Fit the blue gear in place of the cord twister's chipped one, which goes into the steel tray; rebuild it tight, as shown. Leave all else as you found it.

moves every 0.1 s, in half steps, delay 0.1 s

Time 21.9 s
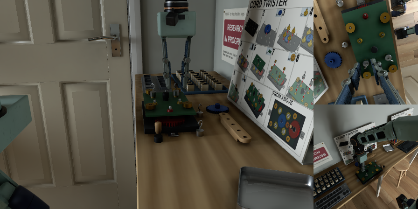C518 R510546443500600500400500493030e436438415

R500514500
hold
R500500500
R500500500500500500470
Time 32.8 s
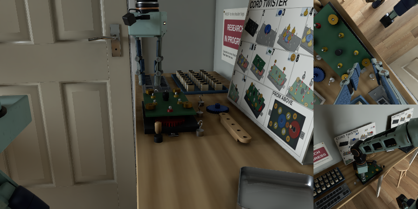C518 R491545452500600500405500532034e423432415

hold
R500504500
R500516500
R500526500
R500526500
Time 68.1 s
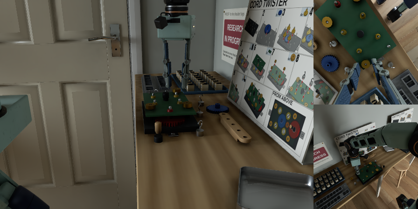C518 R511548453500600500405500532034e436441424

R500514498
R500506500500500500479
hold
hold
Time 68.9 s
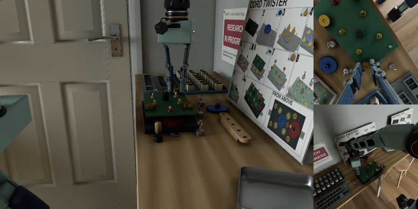C518 R511550453500600500405500532022e437442425

R500500500500454500500e506498483
R500500500500412500500
R500500500502394500500
R500500500502390500500
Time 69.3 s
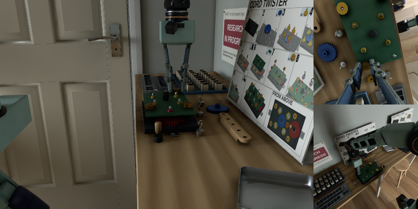C518 R511550453500600500401500488022e439442422

R500500500502392500500
R498500500502390500500
R498500500502390500500
R498500500502392500500
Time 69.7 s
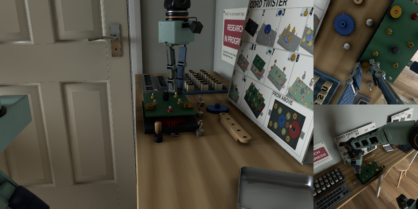C518 R511550453500600500443500418022e441442418

R498500498502394500500
R498500498502392500500
R498500498502390500500
R498500498502390500500
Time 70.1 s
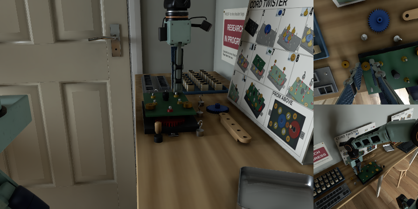C518 R511550453500600500531500405022e444442412

R498500498500390500500
R498500498500392500500
R498500498500390500500
R498500498500390500500
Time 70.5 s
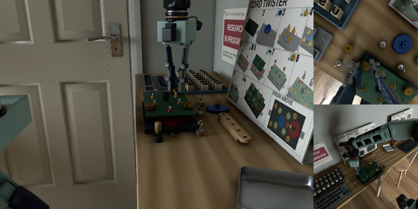C518 R511550454500600500587500451022e446443408

R498500498500392500500e515510468
R498500498500390500500
R498500498502392500500
R498500498502390500500
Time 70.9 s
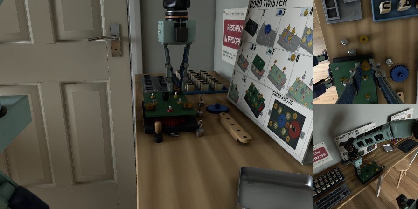C518 R511550454500600500595500531022e449445402

R498500498500390500500
R498500498500392500500
R498500498502392500500
R498500498502398500500
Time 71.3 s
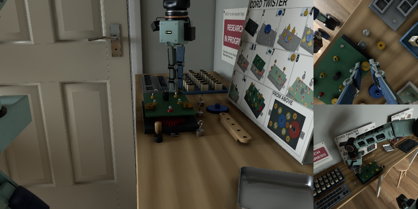C518 R511550453500600500542500591022e452448397

R498500498500436500500
R498500498500480500500
hold
hold
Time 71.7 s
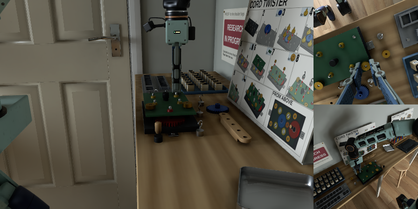C518 R511550453501600500504500600022e454450393

R498500498500500502512
hold
hold
R498500498500502500500
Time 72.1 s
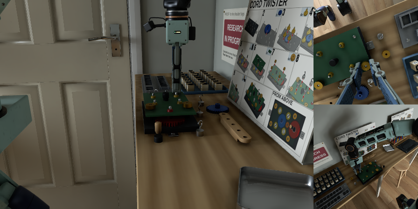C518 R511550453500600500504500600022e455450393

hold
hold
hold
hold
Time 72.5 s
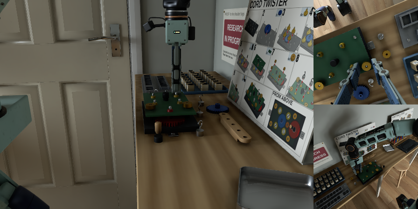C518 R511550453500600500504500600034e454450393

R500500502500508500500
R500500502500546500500
R500500500500588500500
R498500500498608500500
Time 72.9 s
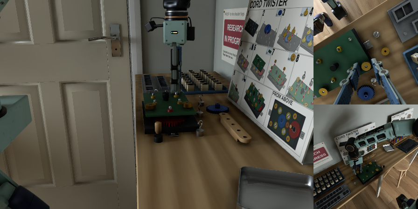C518 R511550453500600500528500596034e454449394

R500500500498612500500
R502498500500612500500
R500500500500610500500
R500500500500612500500
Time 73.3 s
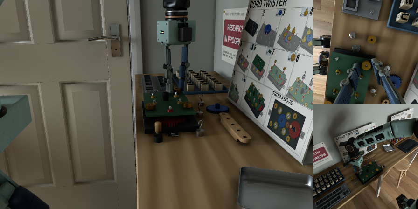C518 R511550453500600500590500543034e450446400

R500500500498612502500
R500498500498610502500e490494519
R500500500500612500500
R500500500500610500500
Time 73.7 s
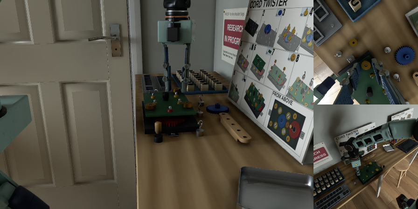C518 R511550453500600500592500460034e447444406

R500500500498608500500
R502500500498612500500
R500500500500610500500
R500500500500612500500
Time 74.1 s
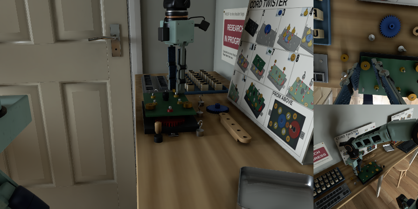C518 R511550453500600500531500405034e444442411

R500500500500612500500
R500500502500610500500
R500500500500610502500
R500500500500612502500
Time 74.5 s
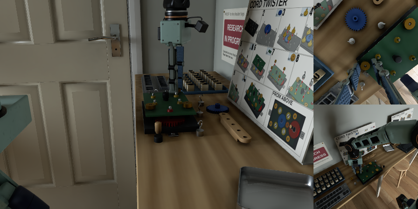C518 R511550453500600500450500413034e441442416

R500500500498612500500
R500500500498610500500
R502500500500610500500
R502500500500610500500
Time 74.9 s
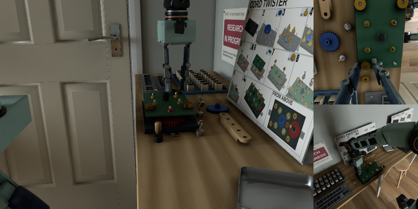C518 R511550453500600500402500480034e439442421

R500500500500612500500
R500500500500612500500e494502517
R500500500500602502480
R500500500498564502500
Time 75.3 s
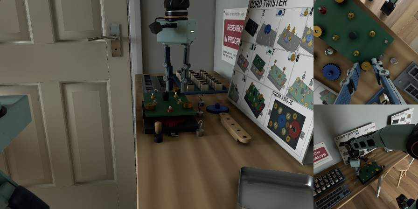C518 R511550453500600500420500560034e437442426

R500500500498522500500
hold
hold
hold
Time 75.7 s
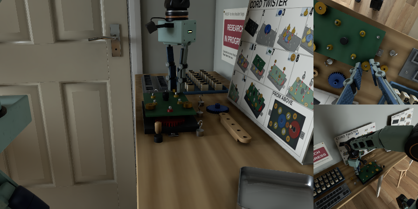C518 R511550453500600500433500574022e436442427

R500500498500492500500
R500500498500452498500
R500500498500410498500
R500500498500392500500
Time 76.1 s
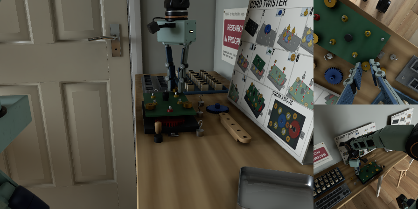C518 R511550453500600500417500555022e436442426

R500500498500388500500
R500500498500388500500
R500500498500388500500
R500500498502390500500
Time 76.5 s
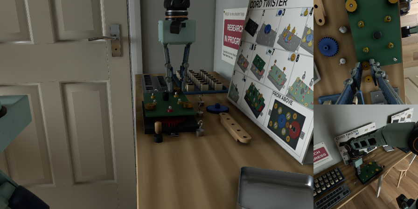C518 R511550453500600500404500474022e439442422

R500500498502390500500
R498500498500390500500
R498500498500390500500
R498500498500388500500
